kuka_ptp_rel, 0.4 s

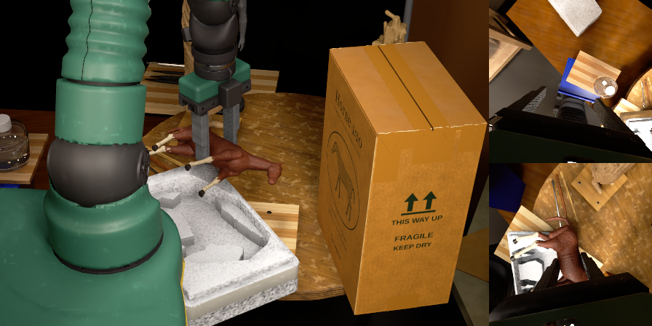R joints 20 25 -11 120 7 36 -68, 389 -382 136, 1 -1 -100, 54 -84 1, 49. L joints -8 25 5 92 -3 63 14, 509 104 254, 0 0 -100, 0 -100 0, 110. Torso joints 778. Base. Camera -692 -215 893, 80 -16 -58, -19 -98 1

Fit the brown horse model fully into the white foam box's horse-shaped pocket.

R: PTP_REL {A1 -1.53, A2 -7.77, A3 -3.64, A4 14.56, A5 0.74, A6 -6.52, A7 9.40}
R: GRIP(39.4)
L: PTP_REL {A1 0.00, A2 0.20, A3 -0.01, A4 -0.24, A5 -0.01, A6 0.08, A7 -0.01}
